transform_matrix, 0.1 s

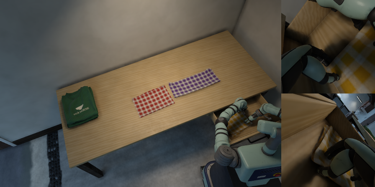R 424 -186 687, -3 12 -99, -21 97 12, 32, tips 13 17 104, 18 62 105, 3 61 105. L 534 -161 688, -6 18 -98, -28 94 19, 33, tips 13 -16 105, 18 -62 106, 3 -61 105. Base. Camera -131 677 2394, 51 1 -86, -13 -99 -9
right matrix: -0.977 -0.214 -0.026 0.424 -0.215 0.969 0.118 -0.186 0.000 0.121 -0.993 0.687; gripper: 0.032; thumb: 0.013 0.017 0.104; index: 0.018 0.062 0.105; middle: 0.003 0.061 0.105
left matrix: -0.959 -0.277 -0.056 0.534 -0.282 0.942 0.181 -0.161 0.002 0.189 -0.982 0.688; gripper: 0.033; thumb: 0.013 -0.016 0.105; index: 0.018 -0.062 0.106; middle: 0.003 -0.061 0.105
base: 0.000 0.000 0.000

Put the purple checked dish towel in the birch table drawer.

right matrix: -0.977 -0.214 -0.026 0.424 -0.215 0.969 0.118 -0.186 0.000 0.121 -0.993 0.688; gripper: 0.035; thumb: 0.013 0.016 0.105; index: 0.018 0.063 0.105; middle: 0.003 0.063 0.105
left matrix: -0.959 -0.277 -0.056 0.534 -0.283 0.942 0.181 -0.161 0.002 0.189 -0.982 0.688; gripper: 0.034; index: 0.018 -0.062 0.105; middle: 0.003 -0.062 0.105
